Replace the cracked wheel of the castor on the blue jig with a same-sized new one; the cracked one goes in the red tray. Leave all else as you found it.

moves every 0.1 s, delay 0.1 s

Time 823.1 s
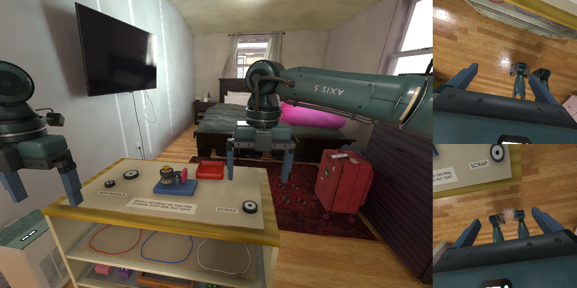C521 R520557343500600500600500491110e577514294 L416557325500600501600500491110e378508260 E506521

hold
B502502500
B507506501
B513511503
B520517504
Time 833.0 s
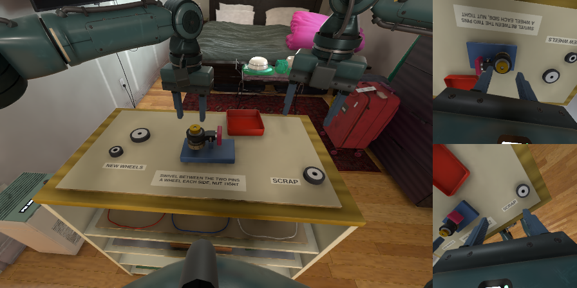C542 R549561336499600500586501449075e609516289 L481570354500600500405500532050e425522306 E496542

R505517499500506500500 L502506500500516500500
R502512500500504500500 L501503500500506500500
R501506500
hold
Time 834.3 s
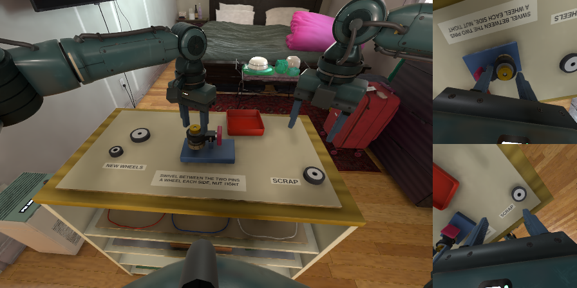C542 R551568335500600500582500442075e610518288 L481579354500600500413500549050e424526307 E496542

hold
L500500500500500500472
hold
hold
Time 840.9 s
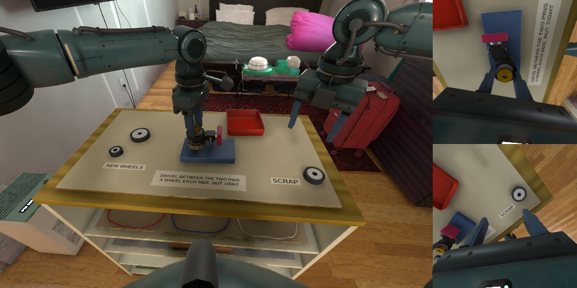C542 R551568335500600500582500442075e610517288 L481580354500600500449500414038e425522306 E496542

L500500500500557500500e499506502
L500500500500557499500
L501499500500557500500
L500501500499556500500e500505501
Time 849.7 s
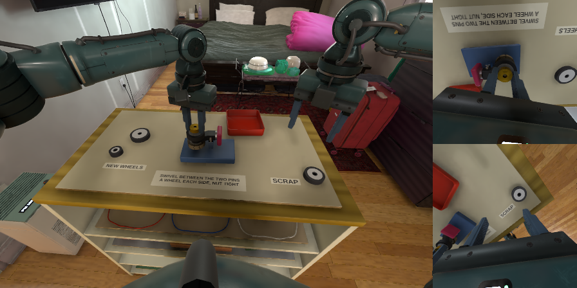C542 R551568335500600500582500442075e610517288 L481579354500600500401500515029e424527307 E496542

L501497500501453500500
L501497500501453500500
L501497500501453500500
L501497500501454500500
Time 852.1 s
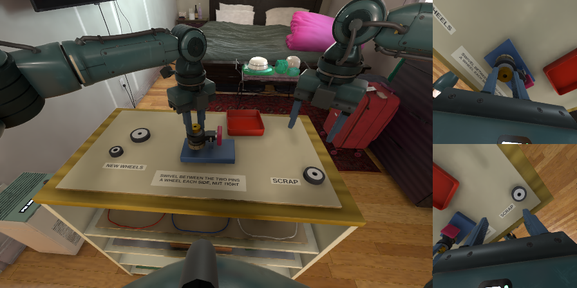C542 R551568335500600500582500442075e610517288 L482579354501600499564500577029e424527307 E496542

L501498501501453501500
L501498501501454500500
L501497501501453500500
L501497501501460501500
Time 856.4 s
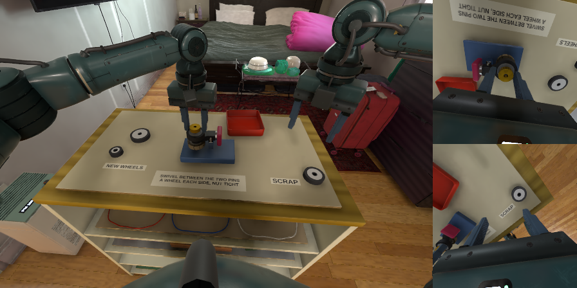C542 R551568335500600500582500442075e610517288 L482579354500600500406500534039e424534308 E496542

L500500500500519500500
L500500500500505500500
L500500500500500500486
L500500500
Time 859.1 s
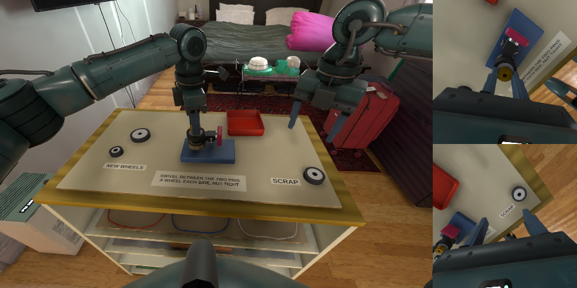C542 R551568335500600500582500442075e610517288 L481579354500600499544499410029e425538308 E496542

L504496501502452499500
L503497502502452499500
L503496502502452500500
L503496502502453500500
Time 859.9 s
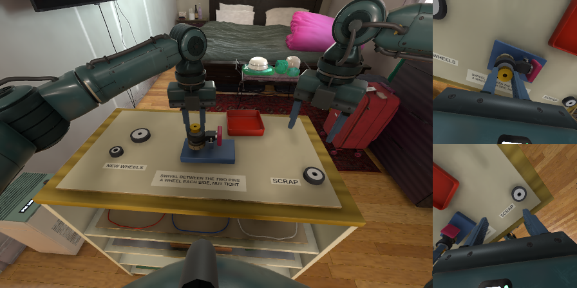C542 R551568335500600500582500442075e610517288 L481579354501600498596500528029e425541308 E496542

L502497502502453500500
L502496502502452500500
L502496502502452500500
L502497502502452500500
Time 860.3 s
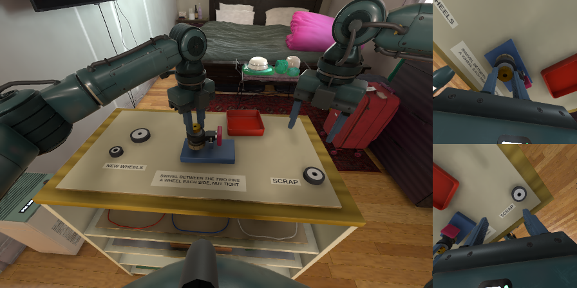C542 R551568335500600500582500442075e610517288 L481579354500600499556501583029e425542308 E496542

L502497502501452500500
L502496502501452500500
L502498501501455499500
L502499501501470499500
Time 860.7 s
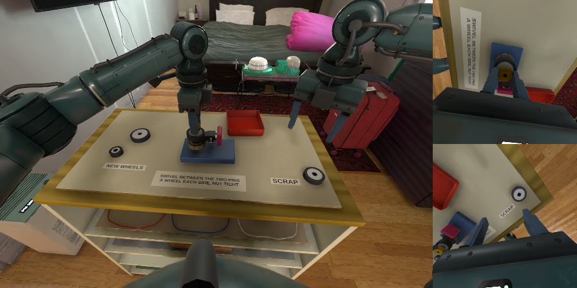C542 R551568335500600500582500442075e610517288 L482578354500600499492501600029e426544308 E496542

L501499501501488499500
L501499501501497500500
hold
hold
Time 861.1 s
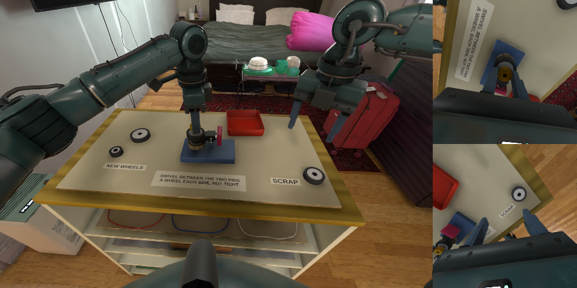C542 R551568335500600500582500442075e610517288 L482578354500600500481500598029e426544309 E496542

Re500501500 L501498501e499494500
L501497501e498491500
hold
hold
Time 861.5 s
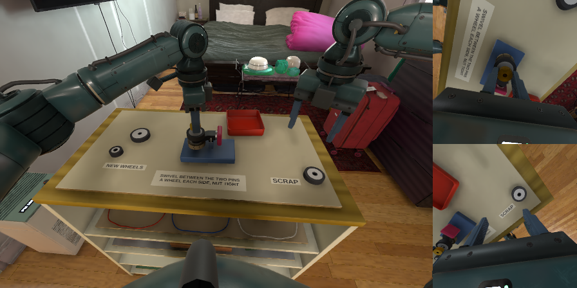C542 R551568335500600500582500442075e610517288 L482578354500600500481500598029e426542308 E496542

hold
L500491500e499490499
R499500500500501500497 L496484499e495482499
R493500502 L482482495500498500500e481477495
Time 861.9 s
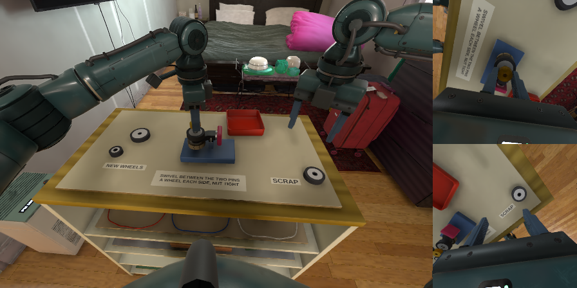C542 R551568335500600500581500442072e610517288 L481574354500600500481500598029e425538308 E496542

R485500504 L467485490500497500500e465477489
R474500507 L455489487500496500500e457482485
R465500510 L450493485499496500500e455493482
R457500512 L448496484499495500500e454498478
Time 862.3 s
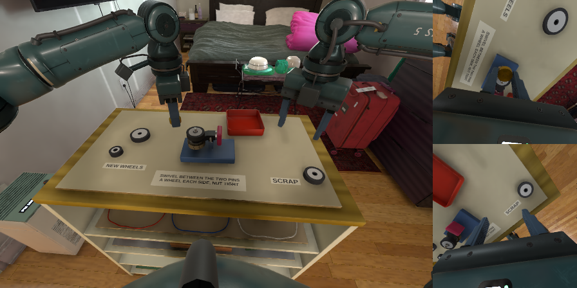C542 R541568338500600500581500442072e603515295 L464569349500600501476499597029e408531302 E496542

R452501513 L447499483500495500500e455493474
R450500513 L448502483500496500500e457495471
R450501513 L449505484499496500500e461503471
R450502514 L450512484499496500500e465508471
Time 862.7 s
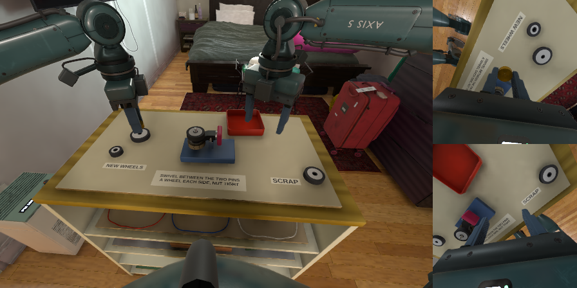C542 R520569344500600500581500441072e585512305 L442570342501600501469500595029e389530290 E496542

R451502514 L452518485499496501500
R451503514 L459528487500495501500
R452504514 L466536490500495500500
R456505512 L476541493500496500500
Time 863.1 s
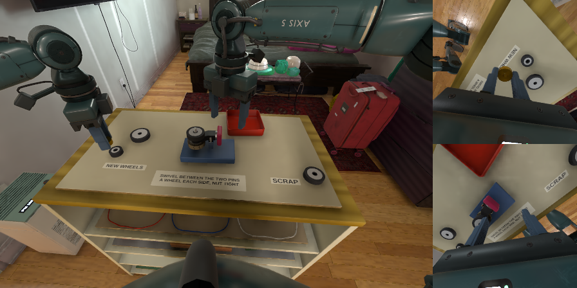C542 R499570349500600500581500441072e564514312 L424582336500600500463500593029e377536278 E496542

R462505511 L486541495500497500500
R468507509 L493536497500498500500
R476507507 L497529499500498500500
R484508505 L500521500
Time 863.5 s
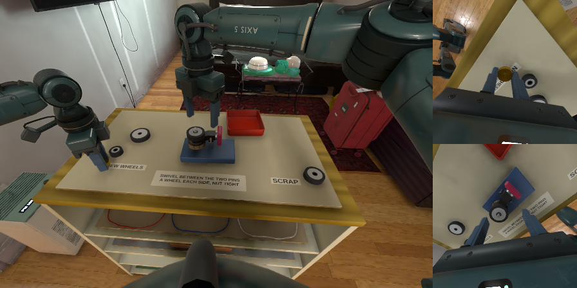C542 R484573353500600500581500442072e549517314 L420597334500600500459500591029e375542275 E496542

R491507503 L500514500500499500515
R497505501 L500506500
L500502500
hold
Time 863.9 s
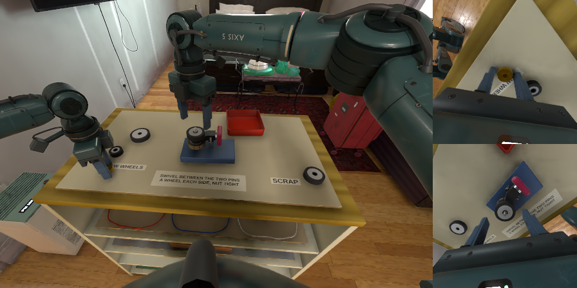C542 R482575354500600500581500442072e546519314 L419601334500600500459500591044e375544275 E496542

hold
hold
R499506499 L500493500
R498513499 L500486500500501500500
R499519499 L500483500500504500500
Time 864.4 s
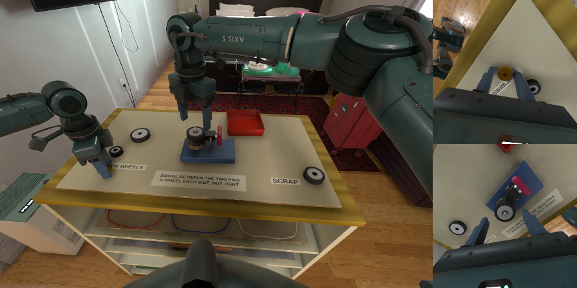C542 R482577354500600500581500442072e546520314 L420598334500600500459500591044e375543275 E496542

R499520499e500506502 L500483500500508500500
R500517499e500504501 L500483500500512500500
R499511499500500500475 L500483500500515500500
R500505500 L500484500500516500500
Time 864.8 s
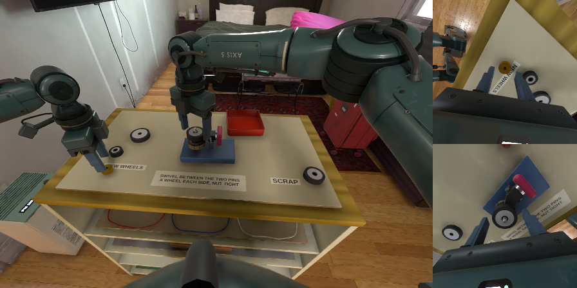C542 R481584353500600500581500441071e546522315 L420591334500600500475500597044e375541275 E496542

L500484500500516500500
L500487500499513500500
L500490501499510500500
L500494501500506500500
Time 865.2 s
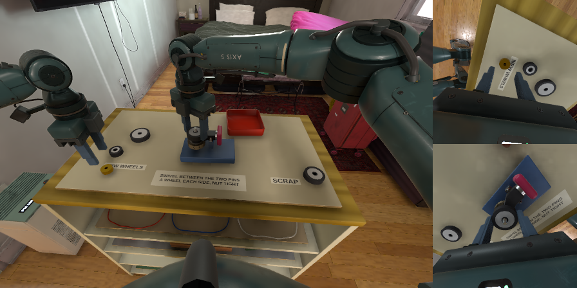C542 R481585353500600500581500442051e546522315 L420585334500600500494500600044e375539275 E496542

L500498500
R500500500500500500495
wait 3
R500494500
R500487500
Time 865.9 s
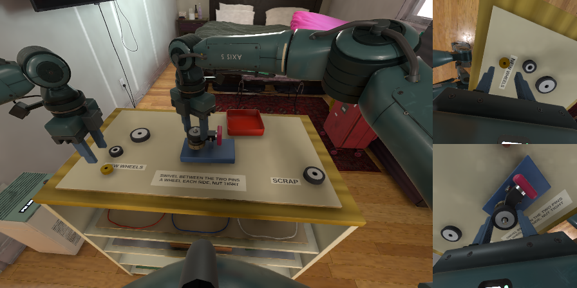C542 R482584353500600500581500442051e546522315 L420584334500600500496500600044e375539275 E496542

R500480500
R502477500 L500499500500500500524
R514477501 L502492500
R529480502 L506484501
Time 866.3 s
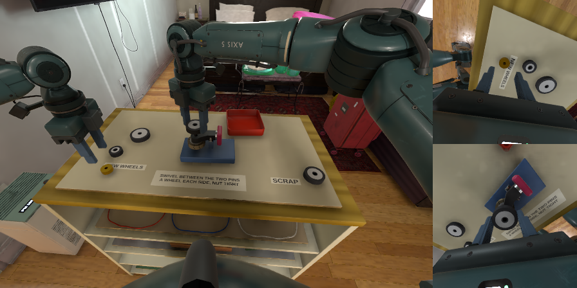C542 R482576353500600500581500442051e548517314 L420584334500600500496500600050e375538275 E496542

R543486502 L517477505
R551491503 L528474509500501501500
R555495504 L541477512e525487529
R554497503 L548484513500502500500e530488531
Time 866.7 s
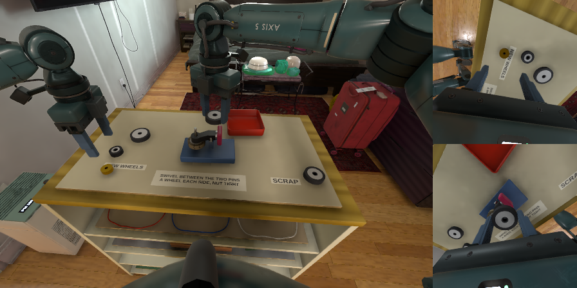C542 R501570355500600500581500441051e567515312 L429574337500600500497500600068e382534284 E496542

R554499503 L552490514e534490531
R554501503 L552494514500501500500e538491530
R554503504 L552496515500501500500
R554507504 L554498515501502500500
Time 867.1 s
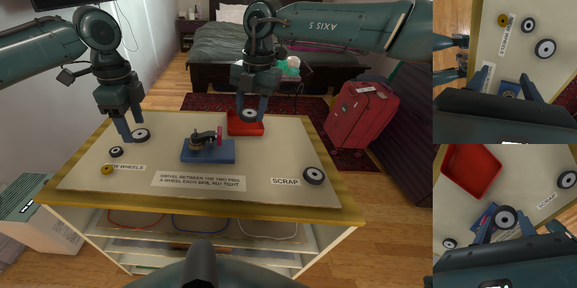C542 R525570356500600500581500442051e585516307 L451570343500600500499500600068e398530297 E496542

R552513503e533507485 L553500515
R550519503e531509484 L553501515501502499500
R544527503e526514487 L553502515
R538535502e521519491 L552503514500501500500
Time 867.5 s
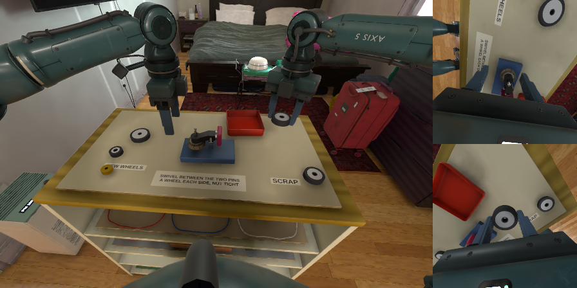C542 R547577358500600500581500441051e598521301 L474570350500600500502500600068e419529306 E496542

R528540502e515518494 L549505513500501500500
R518540501e509516497 L544507512501502500500
R509536501500500500500e504514500 L535510510
R504530500e501512502 L526512507
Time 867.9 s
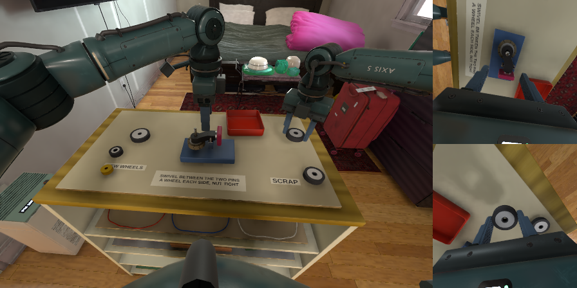C542 R557593358500600500581500442051e603528299 L494573355500600500504500600068e439530309 E496542

R501521500 L514513504
R500513500500500500517 L504512502
R499506501 L500507501
R500502500
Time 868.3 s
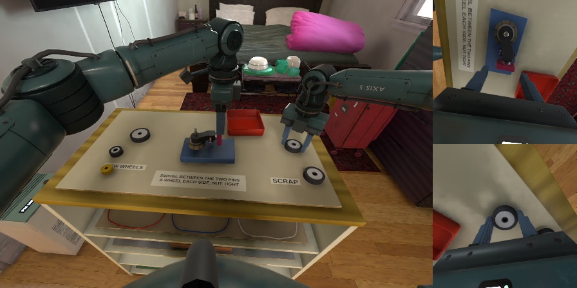C542 R558602359500600500581500442056e603531300 L499578357500600500504500600068e443532309 E496542

hold
hold
hold
R500494500 L499507500
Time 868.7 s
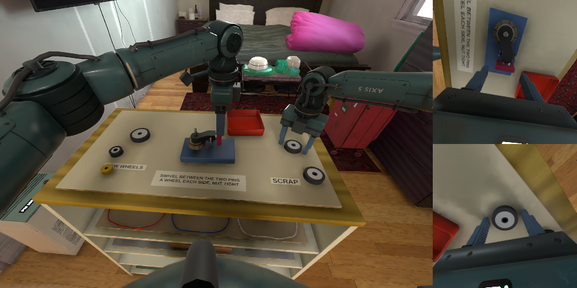C542 R558602358500600500581500442068e603531300 L499578357500600501504499600068e443532309 E496542

R500486500 L499515499
R500478500 L499520499
R499473500 L500522500
R499475500 L500518500
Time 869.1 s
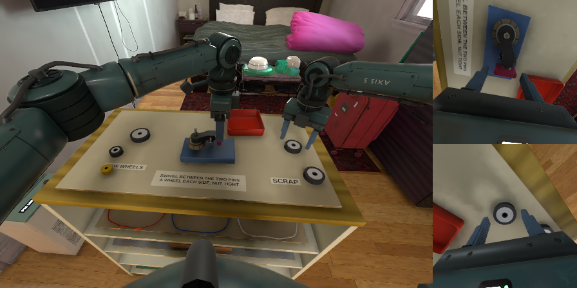C542 R558593358500600500581500442068e603528299 L499586357500600501503499600068e441536310 E496542

R500478500 L500512500499500500473
R500484500 L501506500
R500489500
R500495500
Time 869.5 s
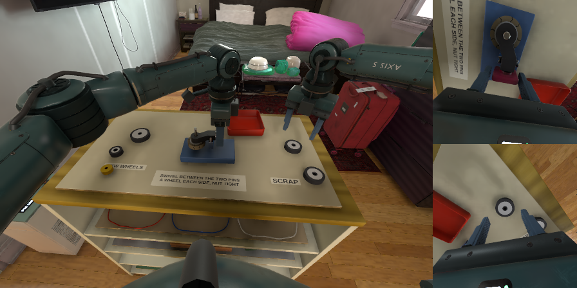C542 R558586359500600500581500442068e603525298 L499589357500600500503500600048e442538310 E496542

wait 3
R500500500 L499500500500500500490
hold
hold
L500495500
L500489500
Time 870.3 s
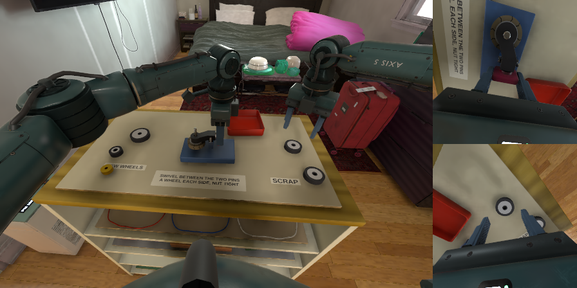C542 R558586359500600500581500442068e603525298 L499589357500600500503500600048e442538310 E496542

L500481500
L499477500e501486499
L499474500e501483498
R500499500500500500504 L498474500
